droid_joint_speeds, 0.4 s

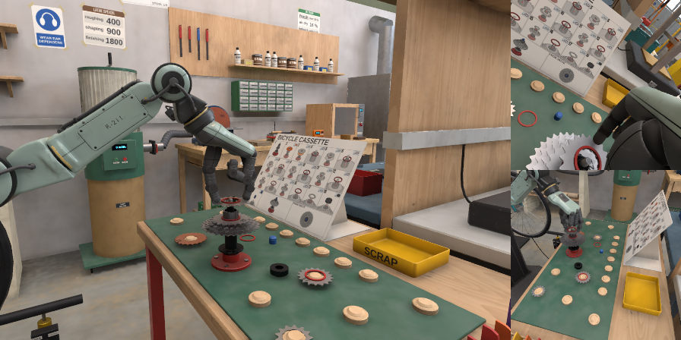R joints -4 8 116 1 -87 -1, 599 58 162, 0 0 -100, 100 9 0, 32, tips 19 21 149, 20 91 150, 8 54 76, -14 52 68. Torso joints 780. Base. Camera 456 -625 340, 27 95 -18, 96 -28 0

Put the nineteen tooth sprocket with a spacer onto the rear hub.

[-0.01, -0.03, -0.05, -0.01, 0.09, 0.01, 0.85, 0.000, 0.000, 0.000, 0.000, 0.000, 0.000, 0.000, 0.000, 0.000, 0.000, 0.000, 0.000, 0.000, 0.000, 0.000, 0.000]
